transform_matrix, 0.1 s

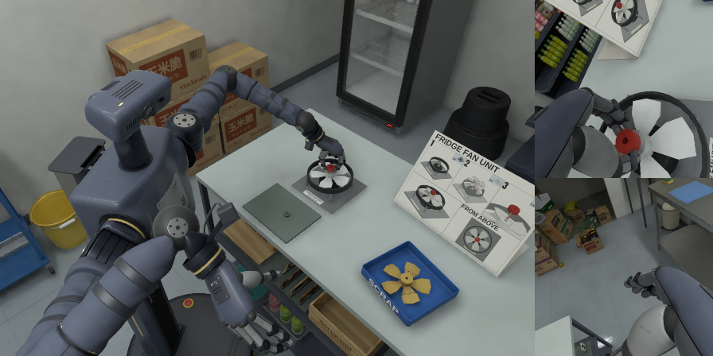R 470 -304 1320, 67 35 -66, 33 -93 -16, 96, tips 15 -12 123, 21 106 124, 4 106 125, -13 107 122, -28 104 102. L 480 519 906, -1 0 -100, -99 -15 1, 23, tips 16 -27 124, 24 -65 125, 7 -66 125, -10 -41 58, -22 -41 52. Base. Camera 551 -647 1961, -19 70 -69, 97 23 -4
right matrix: 0.670 0.326 0.667 0.470 0.108 -0.931 0.348 -0.304 0.734 -0.161 -0.659 1.320; gripper: 0.096; thumb: 0.015 -0.012 0.123; index: 0.021 0.106 0.124; middle: 0.004 0.106 0.125; ring: -0.013 0.107 0.122; little: -0.028 0.104 0.102
left matrix: 0.147 -0.989 -0.007 0.480 -0.989 -0.147 0.001 0.519 -0.002 0.007 -1.000 0.906; gripper: 0.023; thumb: 0.016 -0.027 0.124; index: 0.024 -0.065 0.125; middle: 0.007 -0.066 0.125; ring: -0.010 -0.041 0.058; little: -0.022 -0.041 0.052
base: 0.000 0.000 0.000

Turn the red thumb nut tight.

right matrix: 0.670 0.326 0.667 0.470 0.108 -0.931 0.348 -0.303 0.734 -0.161 -0.659 1.320
left matrix: -0.097 -0.995 0.000 0.479 -0.995 0.097 -0.002 0.521 0.002 0.000 -1.000 0.906; gripper: 0.009; thumb: 0.016 -0.042 0.121; index: 0.023 -0.059 0.124; middle: 0.006 -0.059 0.122; ring: -0.010 -0.041 0.057; little: -0.022 -0.042 0.050
